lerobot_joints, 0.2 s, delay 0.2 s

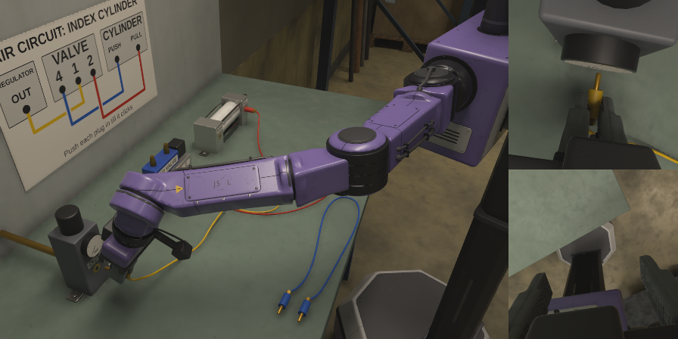R joints 170 34 54 109 10 -114 92, 336 -125 1230, 0 0 -100, 0 -100 0, 94. L joints 80 98 90 53 -51 -75 -9, 344 822 918, 36 12 -93, 33 -95 0, 13. Torso joints 730. Base. Camera -193 1060 1529, 54 -61 -58, -74 -67 0
{"right_j1.pos": 169.8, "right_j2.pos": 34.1, "right_j3.pos": 54.0, "right_j4.pos": 108.8, "right_j5.pos": 9.8, "right_j6.pos": -114.4, "right_j7.pos": 92.4, "right_grip.pos": 100, "left_j1.pos": 80.3, "left_j2.pos": 98.0, "left_j3.pos": 90.1, "left_j4.pos": 52.5, "left_j5.pos": -51.2, "left_j6.pos": -75.1, "left_j7.pos": -8.9, "left_grip.pos": 14, "t1.pos": 730.2, "forward.pos": 0.0, "left.pos": 0.0, "turn_left.pos": 0.0}

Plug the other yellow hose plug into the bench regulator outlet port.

{"right_j1.pos": 169.7, "right_j2.pos": 34.0, "right_j3.pos": 54.0, "right_j4.pos": 108.7, "right_j5.pos": 9.8, "right_j6.pos": -114.4, "right_j7.pos": 92.3, "right_grip.pos": 100, "left_j1.pos": 80.6, "left_j2.pos": 95.1, "left_j3.pos": 90.1, "left_j4.pos": 47.8, "left_j5.pos": -50.2, "left_j6.pos": -76.2, "left_j7.pos": -10.5, "left_grip.pos": 0, "t1.pos": 730.2, "forward.pos": 0.0, "left.pos": 0.0, "turn_left.pos": 0.0}
